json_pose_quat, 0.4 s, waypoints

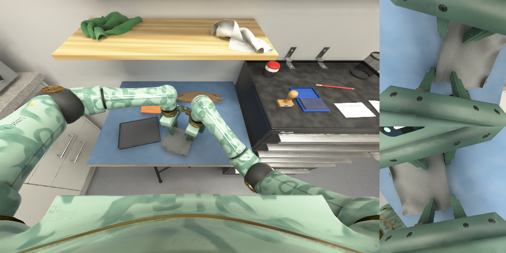R 417 -1 837, 0 21 -98, 94 -34 -8, 35. L 452 79 835, -10 -4 -99, -93 35 8, 38. Base. Head 0 58. Camera 126 0 1383, 53 0 -85, 0 -100 0
{"right": {"position": [0.417, -0.001, 0.837], "rotation": [0.090, -0.817, -0.566, -0.060], "gripper": 0.035}, "left": {"position": [0.452, 0.079, 0.835], "rotation": [0.054, 0.572, -0.819, -0.013], "gripper": 0.038}, "base": [0.000, 0.000, 0.000], "head": [-0.001, 1.013]}

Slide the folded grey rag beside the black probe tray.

{"right": {"position": [0.414, 0.000, 0.835], "rotation": [0.096, -0.816, -0.568, -0.051], "gripper": 0.026}, "left": {"position": [0.447, 0.081, 0.834], "rotation": [0.057, 0.570, -0.819, -0.020], "gripper": 0.026}}
